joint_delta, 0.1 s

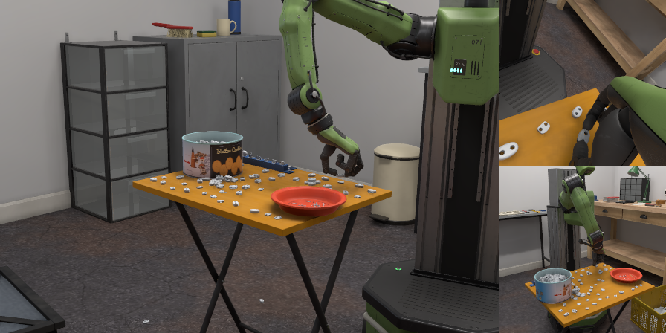R joints -56 139 113 31 46, 353 -252 26, -3 -7 -100, -26 96 -6, 9, tips 18 30 107, 18 63 108, 7 45 63, -10 43 56. Torso joints 443. Base. Camera 1869 230 444, -87 -42 -24, -44 90 1

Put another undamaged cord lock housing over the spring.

R498500499499499491t500504498i501494497m500500500r500499501 T504 B500500500
